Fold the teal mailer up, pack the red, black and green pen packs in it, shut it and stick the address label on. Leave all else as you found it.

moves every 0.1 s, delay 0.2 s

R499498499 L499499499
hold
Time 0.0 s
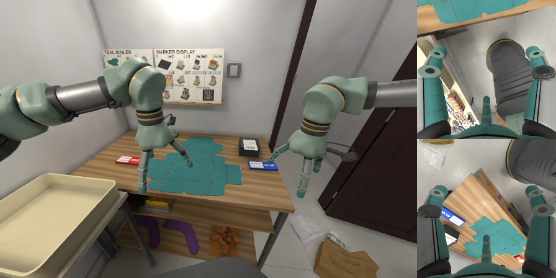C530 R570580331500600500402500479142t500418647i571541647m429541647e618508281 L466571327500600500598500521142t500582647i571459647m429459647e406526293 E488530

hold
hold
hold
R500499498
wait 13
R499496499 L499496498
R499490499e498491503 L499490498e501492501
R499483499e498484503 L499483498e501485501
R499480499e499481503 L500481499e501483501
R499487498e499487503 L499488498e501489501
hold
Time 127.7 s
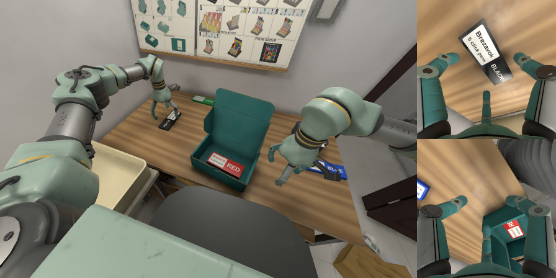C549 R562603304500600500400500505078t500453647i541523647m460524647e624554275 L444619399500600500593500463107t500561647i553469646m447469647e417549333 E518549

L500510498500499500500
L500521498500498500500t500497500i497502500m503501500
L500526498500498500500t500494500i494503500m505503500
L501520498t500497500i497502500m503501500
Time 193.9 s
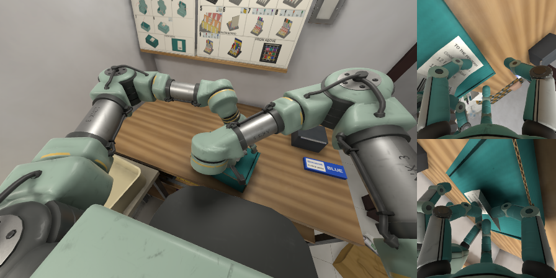C549 R520606323531579553405531509018t500482633i514509632m485508632e567537306 L537606335547588501545476586068t500544646i533481646m462478647e440550340 E518549

Ri501499500 Li529482500
Ri501499500 Li530482500
R500498498 Li530481499
R498497495i502499500 Li531481499
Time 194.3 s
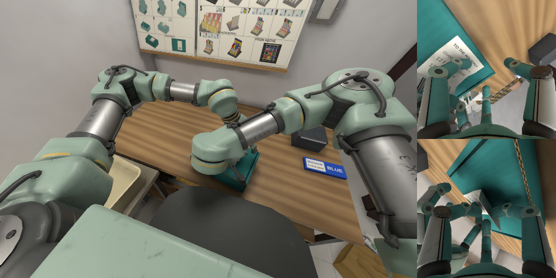C549 R521606323531579553405531509019t500482633i515509632m485508632e567537306 L537606335547588501545476586069t500544646i534481646m462478647e440550340 E518549

R497496493 Li532481499
R496495492 Li532481498
R495495492 Li533480498
R494494490i499500500
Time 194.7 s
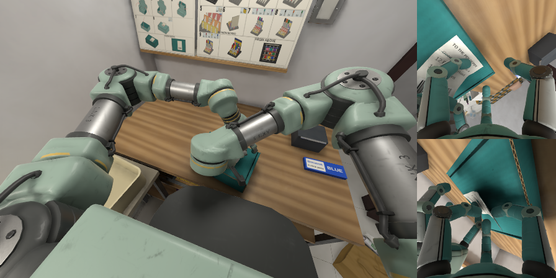C549 R520606322531579553405531509019t500482633i516509632m485508632e566537306 L537606335547588501545475586069t500544646i535480646m462478647e440550340 E518549

R493493488i499501500 Li534480498
R492491485 Li534480497
R493492487
Li535480497
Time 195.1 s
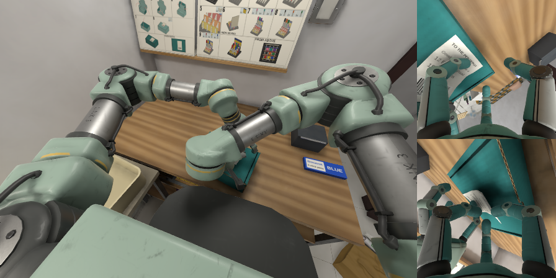C549 R518604318531579553405531509019t500482633i516508632m485508632e563535306 L537606335547588501545475586070t500544646i535479646m462478647e440550340 E518549

hold
Li535479497
Li535479496
hold
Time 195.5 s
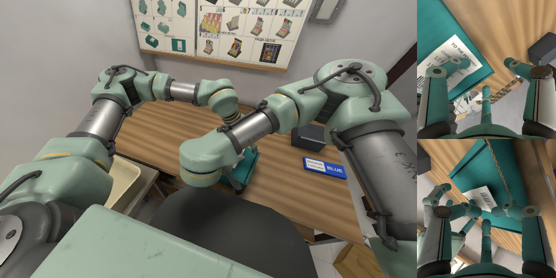C549 R516602315531579553405531509019t500482633i515509632m485508632e560534306 L538606335547588501545475586070t500544646i536479646m462478647e440550340 E518549

Li536479496
R499499499
hold
R499500500
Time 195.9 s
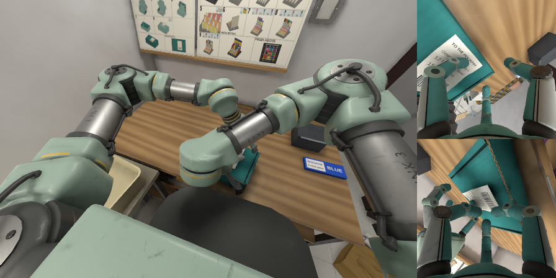C549 R516602315531579553405531509019t500482633i515509632m485508632e560534306 L537605335547588501545475586073t500544646i539477646m462478647e440549340 E518549

Li531482497
hold
Li529483498
Li527484498
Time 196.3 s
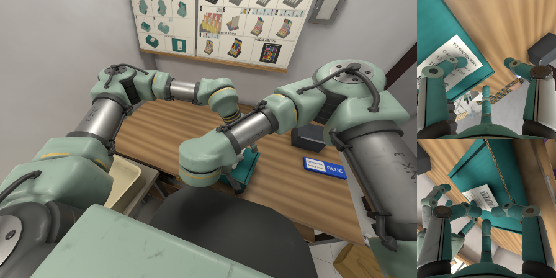C549 R516602315531579553405531509019t500482633i515509632m485508632e560534306 L537605335546589501545476586074t500544646i540476646m462478647e440549340 E518549

hold
Li526485499
Li525485499
Li524486500
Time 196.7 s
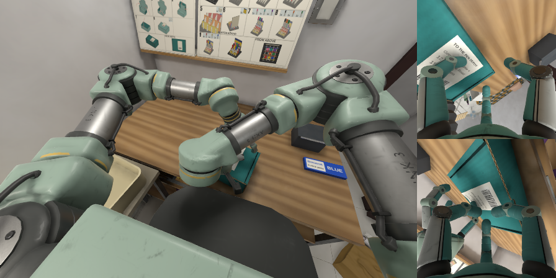C549 R516602315531579553405531509019t500482633i515509632m485508632e560534306 L537605335546589501545476586075t500544646i542476645m462478647e441549340 E518549

hold
Li523486500
Li522486501
R503498498t500497500i503501500m497502500 Li522487501
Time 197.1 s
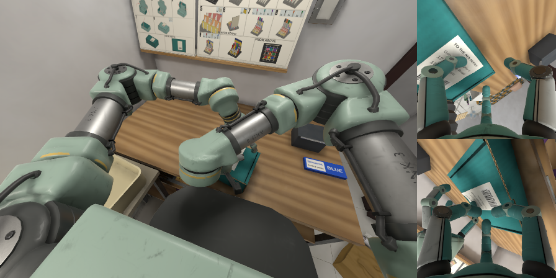C549 R516602315531579553405531509019t500482633i515509632m485508632e560534306 L537605335546589501545476586074t500544646i541476646m462478647e441549340 E518549

R516493490 Li521487501
R533487481500500501500
R547482478496498503500t500490500i508505500m491505500 Li521487501
R553481481492495504500t500486503i515509507m485509507 L500510499
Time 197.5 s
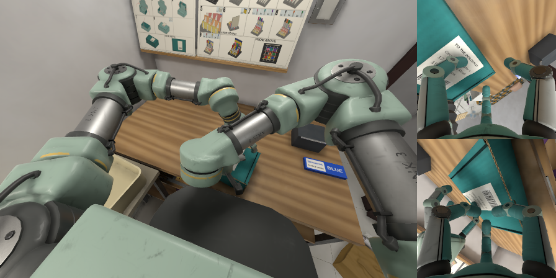C549 R518602314531579553405531509023t500480633i517510632m483509632e562533306 L537605335546589501545476586074t500544646i540477646m462478647e441549340 E518549

R554481486488492505500t500483510i516510512m484510512 L499501497
R554481490486490506500t500485513i512507511 L497490494i520488501
R554481491485490506500t500490510i509505508m491505508 L489489483
R553480491485490506500 L482495472i513491499
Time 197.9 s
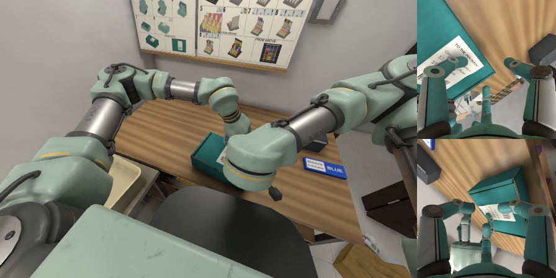C549 R536595307524584548404527501051t500467637i530517639m470517639e586530300 L537605335546589501545476586074t500544646i541477647m462478647e441548340 E518549

R552480490485490506500t500498501 L483509474
R550481491485490506500 L490520484i500498500
R535487494489493505500 L495522493i496498501
R518494498t500499500 Li494497501
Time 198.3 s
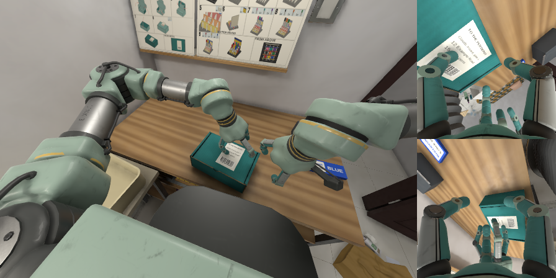C549 R555588303512594532403518484071t500457647i538522646m462522646e617532279 L532603327547588501544476586085t500544646i556471648m462478647e436548339 E518549

Li495496502
L503513498i494494502
L503501497i497493503
R500499499 L500488493i499490503
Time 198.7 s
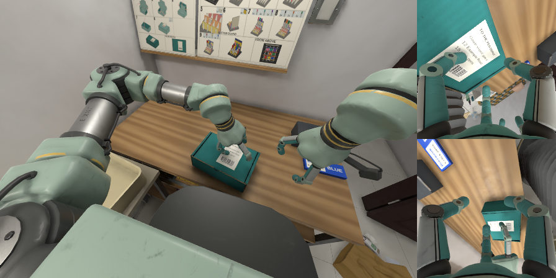C549 R564585302505597523404511476072t500456646i539522646m461522646e628534269 L531605327544590501545477586075t500544646i545481646m462478647e436548340 E518549

L493486483i500489502
L485491474i498496500
L485507475i498503499
L490520485i499506499
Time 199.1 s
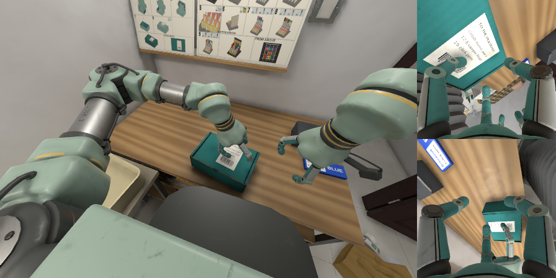C549 R564586302506597523404511476072t500456647i539522646m461522646e627534268 L530603324546589500545477586075t500544646i540473648m462478647e434548339 E518549

L496520494
Li502502500
Li507498502
L502502500i510496503
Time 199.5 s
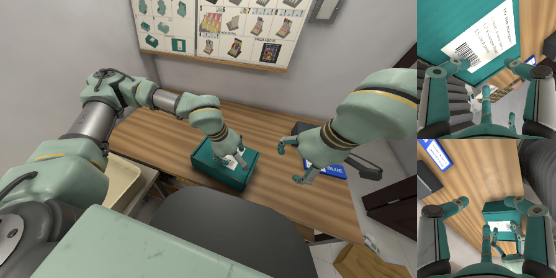C549 R564585302506597524404512476072t500456647i539522646m461522646e627534268 L526607317547588500544476586068t500544646i533480645m462478647e432551339 E518549

L498484503i512494504e494488499
L493463507i513493504e489473496
L479453516i510495502
L464459522i500500499
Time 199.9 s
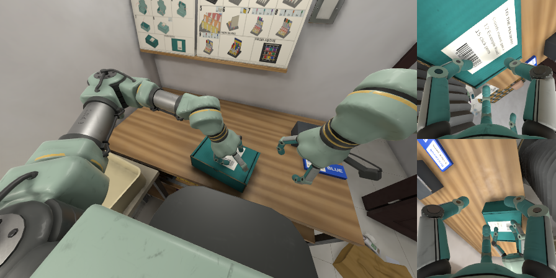C549 R564586302506597523404511476072t500456647i539522646m461522646e627534268 L526607317546589500545477587069t500544646i534480646m462478647e432551339 E518549

L454464529i497502499
L451468531i496502499
L451470532
L453471530
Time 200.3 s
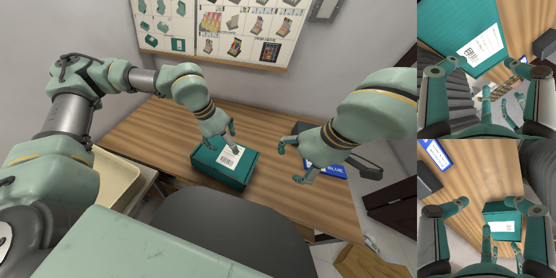C549 R564585302506597523404511476072t500456647i539522646m461522646e627533268 L515591325547588500544476586074t500544646i541477647m462478647e417541333 E518549

L468480520
L485489509
hold
hold
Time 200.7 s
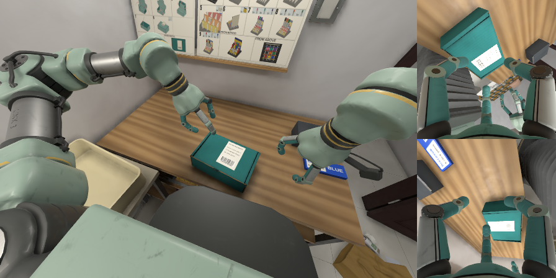C549 R564585302506597523404512476072t500456647i539522646m461522646e627533268 L498581336547588500544476587073t500544646i539478647m462478647e402538325 E518549

hold
hold
hold
hold
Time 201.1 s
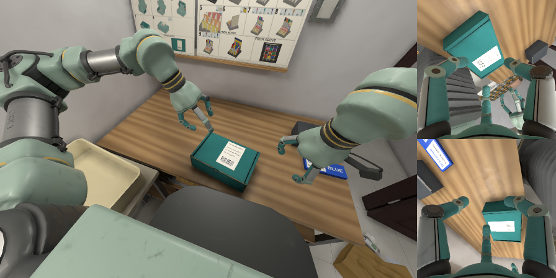C549 R564585302506597523404511476072t500456647i539522646m461522646e627533268 L497580337547588500544477586073t500544646i539478647m462478647e401538324 E518549

hold
hold
hold
hold
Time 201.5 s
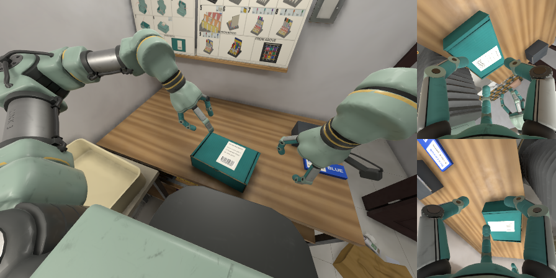C549 R564585302506597523404512476072t500456647i539522646m461522646e627533268 L497580337547588500544476586073t500544646i539478647m462478647e401538324 E518549

R500499498
hold
hold
hold
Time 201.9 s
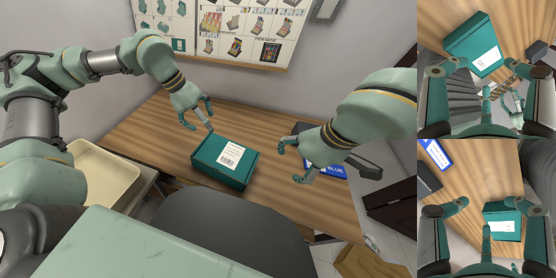C549 R564585302506597523404512476072t500456647i539522646m461522646e627533268 L497580337547588500544476586073t500544646i539478647m462478647e401538324 E518549

done
